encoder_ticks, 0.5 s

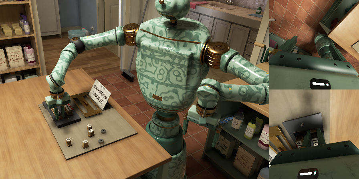R joints 77 54 -88 82 106 -89 -14, 511 -368 48, 0 0 -100, 93 -36 0, 20. L joints 77 70 -70 121 123 -116 89, 395 322 182, 0 0 -100, 0 -100 0, 110. Torso joints 347. Base. Camera 1166 506 799, -73 -47 -49, -56 83 4
2923,2662,1043,2981,3256,1039,1892,20,2922,2841,1246,3430,3452,731,3060,110,347,0,0,2048

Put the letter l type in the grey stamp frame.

2923,2662,1043,2980,3256,1039,1892,32,2922,2841,1246,3430,3452,730,3060,110,347,0,0,2048
